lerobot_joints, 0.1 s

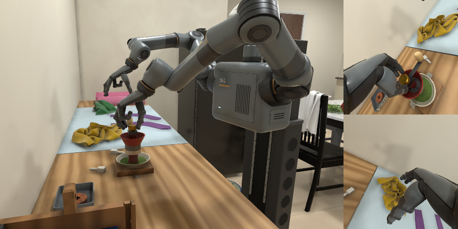R joints 44 136 -45 118 -79 53 -135, 446 -423 1040, -1 0 -100, 87 -50 -1, 96, tips 17 -13 122, 29 107 123, 6 107 125, -13 41 66. L joints 120 43 -107 118 72 -39 75, 502 -117 968, 0 1 -100, -78 63 1, 34, tips 17 -22 123, 26 -72 125, 6 -73 124, -13 -40 66. Torso joints 571. Base. Camera 805 707 1204, -48 -85 -22, -87 49 1
{"right_j1.pos": 44.3, "right_j2.pos": 135.9, "right_j3.pos": -45.1, "right_j4.pos": 118.2, "right_j5.pos": -78.6, "right_j6.pos": 52.6, "right_j7.pos": -135.5, "right_grip.pos": 100, "right_thumb_x.pos": 17.2, "right_thumb_y.pos": -13.5, "right_thumb_z.pos": 121.7, "right_index_x.pos": 29.1, "right_index_y.pos": 106.7, "right_index_z.pos": 123.2, "right_middle_x.pos": 5.6, "right_middle_y.pos": 107.1, "right_middle_z.pos": 124.9, "right_ring_x.pos": -13.2, "right_ring_y.pos": 40.7, "right_ring_z.pos": 66.1, "left_j1.pos": 120.0, "left_j2.pos": 42.7, "left_j3.pos": -107.0, "left_j4.pos": 117.7, "left_j5.pos": 71.9, "left_j6.pos": -39.0, "left_j7.pos": 74.6, "left_grip.pos": 36, "left_thumb_x.pos": 16.7, "left_thumb_y.pos": -21.7, "left_thumb_z.pos": 123.3, "left_index_x.pos": 25.8, "left_index_y.pos": -72.2, "left_index_z.pos": 124.7, "left_middle_x.pos": 5.6, "left_middle_y.pos": -72.6, "left_middle_z.pos": 124.3, "left_ring_x.pos": -13.1, "left_ring_y.pos": -40.2, "left_ring_z.pos": 66.4, "t1.pos": 570.7, "forward.pos": 0.0, "left.pos": 0.0, "turn_left.pos": 0.0}

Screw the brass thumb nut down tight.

{"right_j1.pos": 44.4, "right_j2.pos": 136.0, "right_j3.pos": -45.4, "right_j4.pos": 118.2, "right_j5.pos": -78.5, "right_j6.pos": 52.4, "right_j7.pos": -135.6, "right_grip.pos": 100, "right_thumb_x.pos": 17.3, "right_thumb_y.pos": -13.9, "right_thumb_z.pos": 121.8, "right_index_x.pos": 29.2, "right_index_y.pos": 106.8, "right_index_z.pos": 123.6, "right_middle_x.pos": 5.6, "right_middle_y.pos": 107.2, "right_middle_z.pos": 124.9, "right_ring_x.pos": -13.4, "right_ring_y.pos": 40.8, "right_ring_z.pos": 65.7, "left_j1.pos": 123.1, "left_j2.pos": 35.6, "left_j3.pos": -105.7, "left_j4.pos": 116.4, "left_j5.pos": 73.0, "left_j6.pos": -56.8, "left_j7.pos": 103.6, "left_grip.pos": 36, "left_thumb_x.pos": 17.4, "left_thumb_y.pos": -21.9, "left_thumb_z.pos": 123.1, "left_index_x.pos": 26.0, "left_index_y.pos": -72.5, "left_index_z.pos": 124.5, "left_middle_x.pos": 5.6, "left_middle_y.pos": -73.0, "left_middle_z.pos": 124.2, "left_ring_x.pos": -13.2, "left_ring_y.pos": -40.3, "left_ring_z.pos": 66.1, "t1.pos": 571.2, "forward.pos": 0.0, "left.pos": 0.0, "turn_left.pos": 0.0}
